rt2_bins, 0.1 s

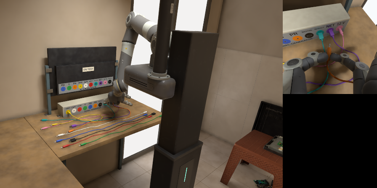R 575 -86 75, 65 -28 -70, -36 -93 5, 3, tips 0 -16 158, 30 126 156, 0 10 161, -30 126 155. Base. Camera -623 775 675, 69 -65 -33, -66 -74 8

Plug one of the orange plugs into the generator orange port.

0 132 142 125 130 128 142 255 128 128 128 128 128 128 128 128 128 128 128 128 128 128 128
